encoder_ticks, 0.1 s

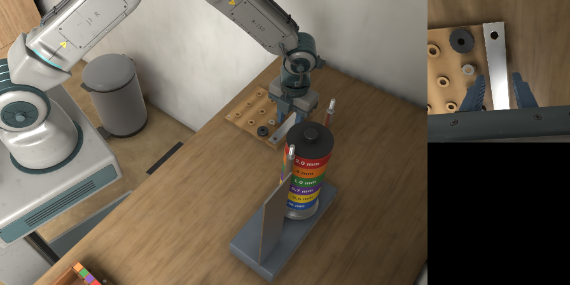R joints 13 52 -19 87 22 45 -54, 582 -256 29, 0 0 -100, 22 -98 0, 39. Torso joints 523. Base. Camera 58 -698 822, 33 51 -79, 80 -60 -5
2201,2643,1828,3038,2297,2555,1430,39,523,0,0,2048

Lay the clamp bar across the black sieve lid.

2201,2643,1828,3037,2296,2555,1431,14,523,0,0,2048
